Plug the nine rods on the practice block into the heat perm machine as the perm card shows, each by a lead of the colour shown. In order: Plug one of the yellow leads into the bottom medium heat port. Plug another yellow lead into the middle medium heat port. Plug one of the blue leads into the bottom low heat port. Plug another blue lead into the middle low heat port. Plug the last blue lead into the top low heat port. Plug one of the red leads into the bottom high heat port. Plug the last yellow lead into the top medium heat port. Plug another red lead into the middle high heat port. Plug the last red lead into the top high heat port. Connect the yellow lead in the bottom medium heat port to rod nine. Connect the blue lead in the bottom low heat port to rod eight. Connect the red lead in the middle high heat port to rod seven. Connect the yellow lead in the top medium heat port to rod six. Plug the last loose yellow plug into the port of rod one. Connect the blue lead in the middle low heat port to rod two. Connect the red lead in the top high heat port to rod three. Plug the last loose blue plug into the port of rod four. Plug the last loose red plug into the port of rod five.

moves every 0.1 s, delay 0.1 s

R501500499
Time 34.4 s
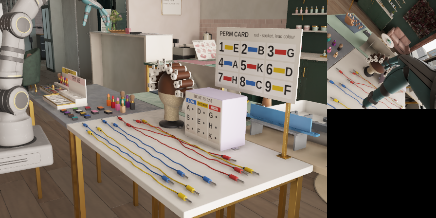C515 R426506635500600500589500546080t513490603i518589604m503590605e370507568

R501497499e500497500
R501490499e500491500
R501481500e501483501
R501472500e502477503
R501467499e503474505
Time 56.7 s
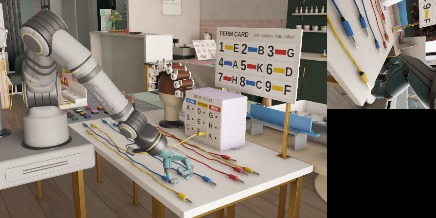C515 R513612475529588463583497556011t515523590i514556592m505537562e431510464

R500526501
R500522501
R500520501t500502500i500497500
R500514501t500504500i501495500
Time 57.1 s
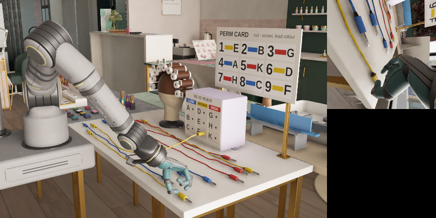C515 R513621475529588463582497557011t515523590i514556592m505537562e435518459

Rt500504500
Rt500503500i501495500
hold
R501499501t501500500
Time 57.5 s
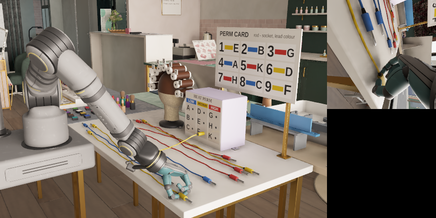C515 R513624475529588463582497557004t514527590i515551592m505537562e435520458

R500497501t501505497i501493496m500500499
R501487504500498500500t502514492i503486491m500500497
R501476510500495500500t502517490i503485489
R502469521499488500500t501512494i502489493m500500497
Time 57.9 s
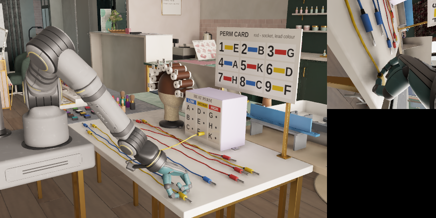C515 R513623475529588463582497557002t515528590i515549591m505537561e435519459

R503468532499482501500t501508497i502491496m500500497
R504472540499478501500t500506498i499492497
R505477545500477500500t502506498m500500497
R505484548500477500500t502508497i500491495
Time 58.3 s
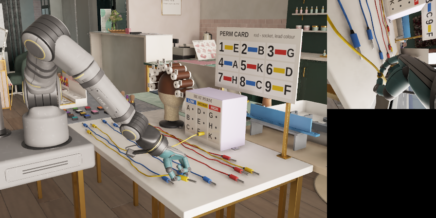C515 R514612486536588469569498572002t514528589i516549591m505537557e431512463

R506489551500476500500t502505498i502494497m500500498
R506492552500476500500t501504498i501495497m500500498
R506493552500476500500t501504499m500500498
R506493552500476500500t501503499m500501498
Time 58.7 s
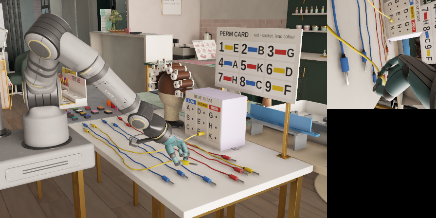C515 R516608501542588478550498586002t515528590i516549592m505537555e434512463

R506493552500476500500
R506493553500476500500t501504498i501496498
R506494552500476500500
R506494552499476500500
